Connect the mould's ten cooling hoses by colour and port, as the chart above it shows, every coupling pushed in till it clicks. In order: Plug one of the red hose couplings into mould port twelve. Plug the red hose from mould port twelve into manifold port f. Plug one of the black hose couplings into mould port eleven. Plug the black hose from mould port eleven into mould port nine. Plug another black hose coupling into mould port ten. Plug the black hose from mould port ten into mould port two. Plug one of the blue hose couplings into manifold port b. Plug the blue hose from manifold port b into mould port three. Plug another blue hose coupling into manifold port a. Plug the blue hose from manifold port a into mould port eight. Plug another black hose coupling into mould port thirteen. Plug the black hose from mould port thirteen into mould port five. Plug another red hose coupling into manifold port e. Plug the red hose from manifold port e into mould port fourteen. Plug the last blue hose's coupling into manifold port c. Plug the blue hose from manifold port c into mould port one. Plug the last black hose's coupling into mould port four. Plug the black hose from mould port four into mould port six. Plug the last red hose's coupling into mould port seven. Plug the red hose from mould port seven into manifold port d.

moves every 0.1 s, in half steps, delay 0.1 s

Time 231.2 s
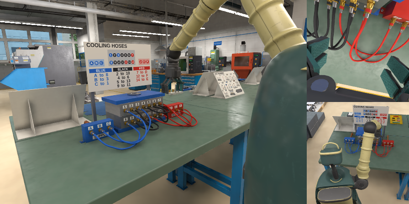C512 R529545523497600505576499565112e585426433

R470450423502500504500
R473452429
R479462442500500500500
R483472458500498502500
R491486477
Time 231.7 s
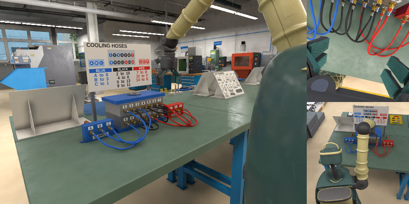C512 R522533504495600507576499565112e587418414

hold
hold
R498500500
hold
hold
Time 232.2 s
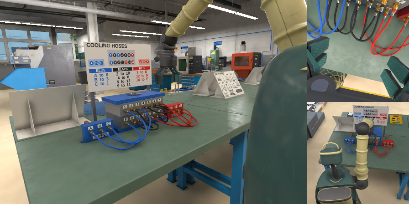C512 R520531501494600507576500565112e588417412

hold
hold
hold
hold
hold
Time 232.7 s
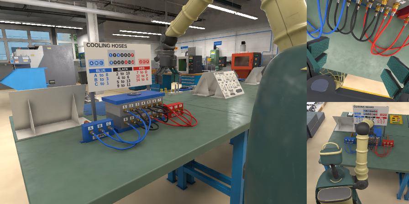C512 R520531501494600507576500565112e588417412

hold
